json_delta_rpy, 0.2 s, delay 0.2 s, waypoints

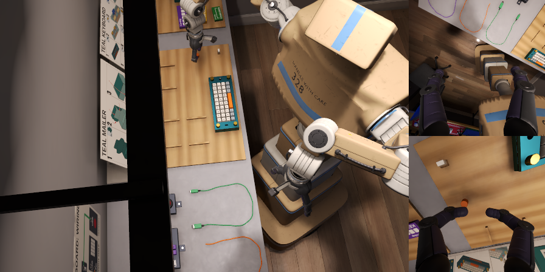R 166 -577 74, -1 0 -100, 74 67 0, 30, tips 0 -23 130, 0 23 131. L 352 207 472, 0 0 -100, 0 -100 0, 126, tips 0 75 146, 0 -74 147. Base. Camera 721 395 1633, -21 -37 -91, -83 56 -3

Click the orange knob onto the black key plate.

{"right": {"position": {"x": -11.8, "y": -34.8, "z": -28.8}, "rotation": {"roll": -0.7, "pitch": -0.3, "yaw": 0.4}, "thumb": {"thumb_x": 0.0, "thumb_y": -0.1, "thumb_z": 0.3}, "index": {"index_x": 0.0, "index_y": -0.1, "index_z": 0.1}}, "left": {"position": {"x": 0.1, "y": -0.1, "z": 0.1}, "rotation": {"roll": 0.0, "pitch": -0.1, "yaw": 0.0}}, "base": {"forward": 0.2, "left": 0.1, "turn_left": 0.0}}
